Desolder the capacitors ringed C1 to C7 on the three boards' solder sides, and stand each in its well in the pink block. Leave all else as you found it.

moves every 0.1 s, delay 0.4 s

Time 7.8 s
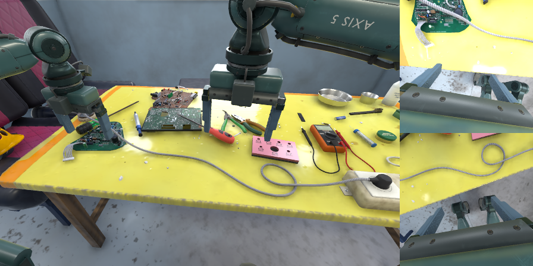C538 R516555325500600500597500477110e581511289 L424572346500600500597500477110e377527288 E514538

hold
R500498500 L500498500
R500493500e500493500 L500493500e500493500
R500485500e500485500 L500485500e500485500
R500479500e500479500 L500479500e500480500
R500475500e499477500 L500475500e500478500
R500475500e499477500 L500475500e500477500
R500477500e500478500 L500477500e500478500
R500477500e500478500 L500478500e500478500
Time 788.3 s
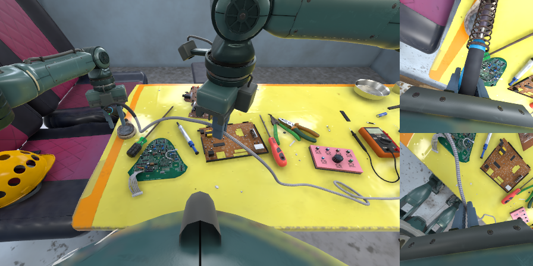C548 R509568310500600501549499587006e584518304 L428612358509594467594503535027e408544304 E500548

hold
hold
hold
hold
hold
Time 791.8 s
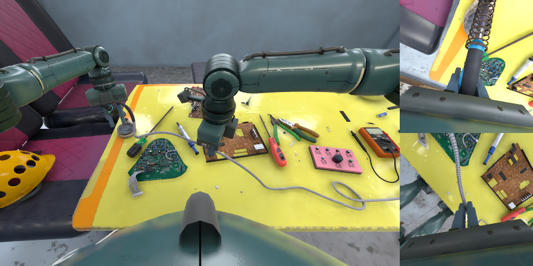C548 R510603321500600500534500594006e584537308 L431614361510594467594502534027e412547306 E500548

R499529506
R500526504
R500524502
R500524502
R500525502e493510500
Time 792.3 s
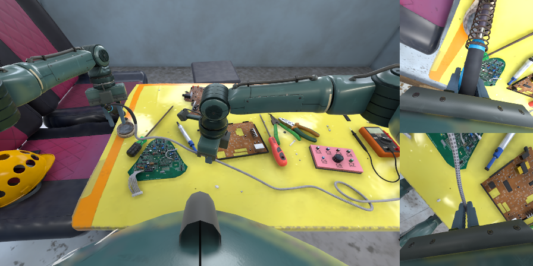C548 R506616324500600500527500596006e578543308 L428611359510594467594502535027e409544305 E500548

R501523502
R501522501
R501521501
R500516501
R501510501500500499522
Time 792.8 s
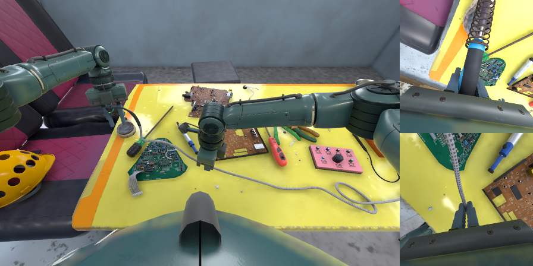C548 R506630326500600500526500596006e575551308 L428611359510594467594502535027e410544305 E500548

R502506501
hold
L500499500500500500507
R499499500
hold
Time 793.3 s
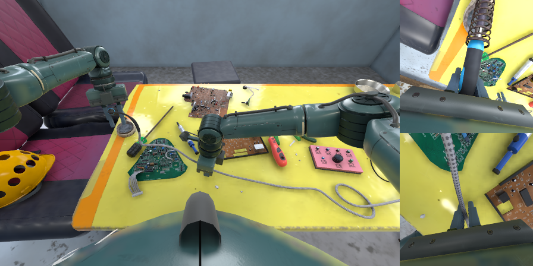C548 R506638327500600500526500596019e573555308 L428611359510594467594502535026e410544305 E500548

hold
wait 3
L500500500501500500490
hold
L500499500499500499500
L500498500498500499500
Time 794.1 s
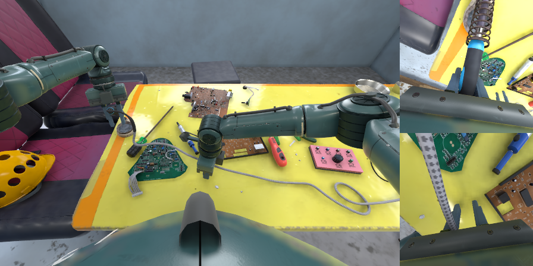C548 R506638327500600500526500596028e573555308 L428611359510594467594502535025e410544305 E500548

L500498500497500499500
L500497500496500499500
L501497500496500499500
L501498500497500499500
hold
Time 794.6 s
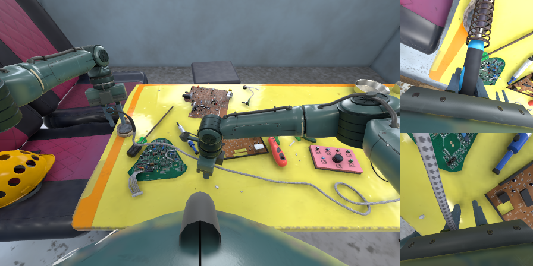C548 R506638327500600500526500596028e573555308 L428611359511593466594502535025e411545305 E500548

hold
hold
hold
hold
hold
